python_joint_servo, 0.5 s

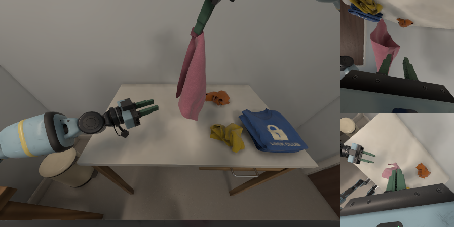R joints 138 20 -65 76 -91 102 -1, 578 -78 1235, 38 23 -90, 82 -53 21, 2. L joints 98 55 -87 117 124 4 -49, 540 69 991, 50 -86 -6, 86 50 -2, 33. Torso joints 388. Base. Head 0 46. Camera 202 0 1293, 70 0 -72, 0 -100 0
right.servo_j([2.412, 0.341, -1.128, 1.323, -1.596, 1.783, -0.018])
right.gripper.move(0.002)
left.servo_j([1.715, 0.954, -1.511, 2.043, 2.166, 0.069, -0.858])
left.gripper.move(0.033)
torso.move(0.388)
base.move(0.000, 0.000, 0.000)
head.move(0.000, 0.801)

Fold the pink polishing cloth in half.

right.gripper.move(0.003)
left.servo_j([2.080, 0.755, -1.930, 2.114, 2.639, 0.602, -1.116])
left.gripper.move(0.029)
head.move(-0.001, 0.801)
